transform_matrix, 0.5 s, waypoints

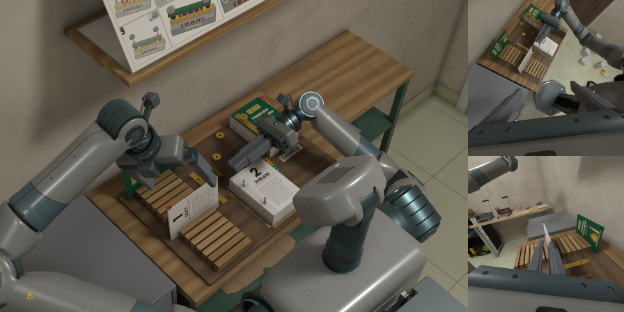R 549 -193 154, 4 96 -29, 94 -14 -33, 13. L 416 85 418, -4 -45 -89, -74 -59 33, 128. Base. Camera -319 631 1512, 49 -46 -74, -65 -76 5
right matrix: 0.352 0.935 0.038 0.549 0.259 -0.136 0.956 -0.193 0.899 -0.327 -0.291 0.154; gripper: 0.013
left matrix: 0.673 -0.739 -0.038 0.416 -0.673 -0.590 -0.447 0.085 0.308 0.326 -0.894 0.418; gripper: 0.128
base: 0.000 0.000 0.000

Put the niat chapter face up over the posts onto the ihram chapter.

right matrix: 0.040 0.995 -0.089 0.567 0.504 0.057 0.862 -0.168 0.863 -0.079 -0.499 0.139
left matrix: 0.673 -0.739 -0.039 0.416 -0.673 -0.589 -0.447 0.086 0.308 0.327 -0.894 0.418
